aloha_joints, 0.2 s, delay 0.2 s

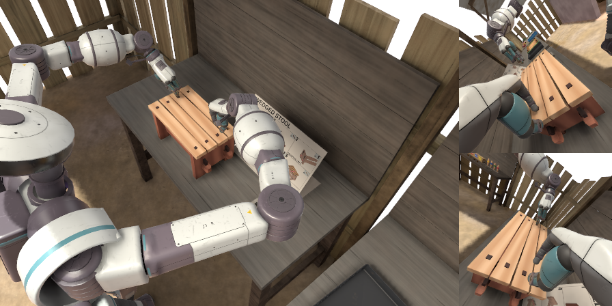R joints 102 24 -94 91 103 -46 -25, 678 149 266, 1 8 -100, 9 99 8, 11, tips 21 36 153, 23 80 155, 9 54 93. L joints 86 74 -80 85 130 -63 -93, 665 484 221, 24 -9 -97, -8 99 -11, 11, tips 22 -36 153, 23 -80 155, 9 -54 93. Torso joints 533. Base. Camera 123 -634 1323, 37 48 -79, 79 -62 0
[1.499, 1.299, -1.403, 1.479, 2.262, -1.093, -1.628, 0.09, 0.022, -0.036, 0.153, 0.023, -0.080, 0.155, 0.009, -0.054, 0.093, 1.777, 0.424, -1.642, 1.593, 1.798, -0.799, -0.429, 0.09, 0.021, 0.036, 0.153, 0.023, 0.080, 0.155, 0.009, 0.054, 0.093, 0.533, 0.000, 0.000, 0.000]

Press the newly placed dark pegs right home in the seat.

[1.503, 1.279, -1.428, 1.501, 2.132, -1.047, -1.549, 0.10, 0.022, -0.036, 0.153, 0.023, -0.081, 0.155, 0.009, -0.054, 0.093, 1.770, 0.422, -1.644, 1.589, 1.800, -0.798, -0.433, 0.10, 0.021, 0.036, 0.154, 0.023, 0.080, 0.155, 0.009, 0.054, 0.093, 0.533, 0.000, 0.000, 0.000]
